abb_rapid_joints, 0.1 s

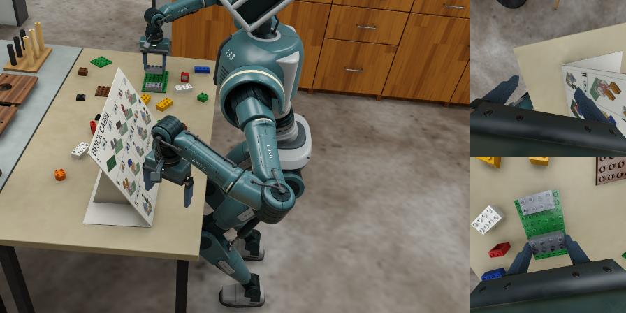R joints 95 71 -107 107 -92 78 -58, 420 -355 822, 1 0 -100, 100 8 1, 62. L joints -47 68 60 134 87 -109 92, 249 419 899, -1 0 -100, 92 -40 -1, 110. Torso joints 313. Base. Camera 117 1310 1802, -3 -76 -64, -99 -4 10
T_ROB_R: MoveAbsJ [95.1,70.6,-106.6,107.2,-91.9,77.7,-57.8], vmax, fine, tool0;
T_ROB_R: g_MoveTo 62.4;
T_ROB_L: MoveAbsJ [-46.8,68.3,60.5,133.8,87.1,-108.9,92.1], vmax, fine, tool0;
T_ROB_L: g_MoveTo 110.0;
Set_torso [312.5];
Set_base [0.0,0.0,0.0];

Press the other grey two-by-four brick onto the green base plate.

T_ROB_R: MoveAbsJ [93.6,69.8,-108.3,108.0,-93.2,74.8,-55.9], vmax, fine, tool0;
T_ROB_R: g_MoveTo 52.6;
Set_base [0.0,-0.1,0.0];
